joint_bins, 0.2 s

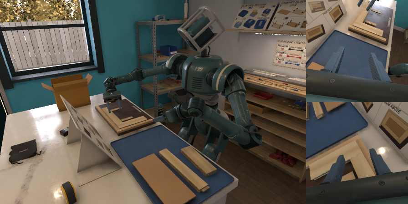R joints 60 55 -58 85 -64 64 -56, 545 -205 114, 20 77 -61, 96 -29 -5, 54. L joints 33 46 -12 111 -80 80 -38, 458 175 199, 23 -83 -51, -97 -24 -4, 54. Torso joints 444. Base. Camera 901 834 626, -48 -78 -40, -85 53 -3

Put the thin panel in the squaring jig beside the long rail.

138 125 109 156 97 93 190 126 117 139 136 128 121 120 145 126 128 128 128 128
